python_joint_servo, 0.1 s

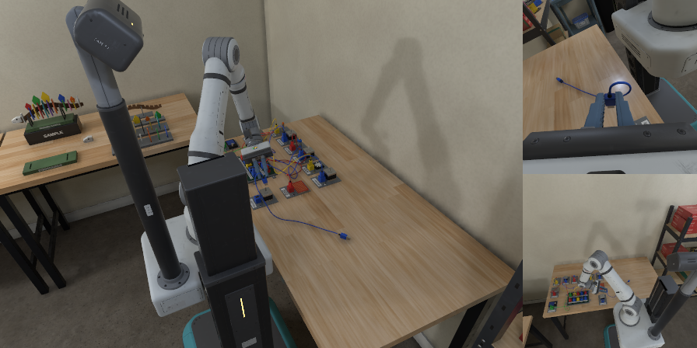R joints 39 36 123 -26 78 4, 210 -244 146, -85 14 -51, 28 93 -22, 16. Torso joints 497. Base. Camera -748 101 910, 76 -27 -60, -38 -92 -7
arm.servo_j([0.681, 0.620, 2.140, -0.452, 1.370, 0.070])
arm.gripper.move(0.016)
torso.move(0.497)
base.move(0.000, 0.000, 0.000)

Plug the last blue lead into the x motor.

arm.servo_j([0.564, 0.630, 2.128, -0.451, 1.363, -0.055])
arm.gripper.move(0.000)
